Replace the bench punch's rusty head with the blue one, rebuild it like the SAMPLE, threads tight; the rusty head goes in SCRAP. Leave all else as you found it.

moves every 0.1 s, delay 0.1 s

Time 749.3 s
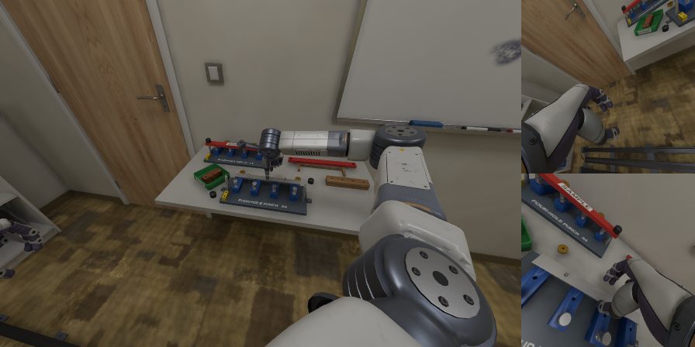C538 R507615400499600500518500598042t515518624i523576625m506576625r490541565l479539560e579554342 L371593294500600500515500401041t515481624i524425625m507425626r490460566l479461560e369572192 E459537

R564506539
R564507538
R560507536501500499500
R558507536
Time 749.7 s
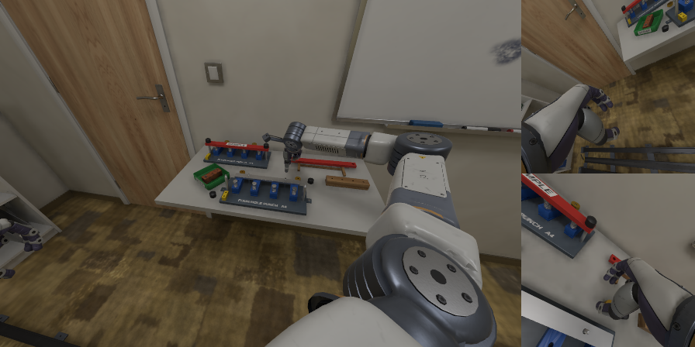C538 R530616415499600499518501598045t515517624i523577625m506577625r490541566l479539560e588556335 L371593294500600500515500401041t515481624i524425625m507425626r490460566l479461560e369572192 E459537

R559507536
R559507536
R558507535e494499505 Le500501500
R556506535e488499510
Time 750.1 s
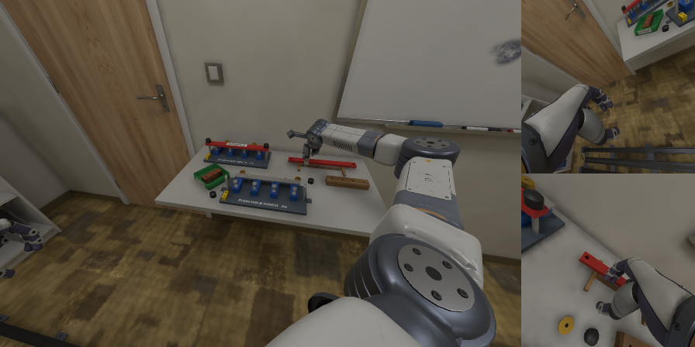C538 R554619430500600500518500598045t515517624i523577625m506577625r490541566l479539560e590557334 L371593294500600500515500401041t515481624i524425625m507425626r490460566l479461560e369572192 E459537

R546504530e484501512
R534504521e486502511
R519502512
hold
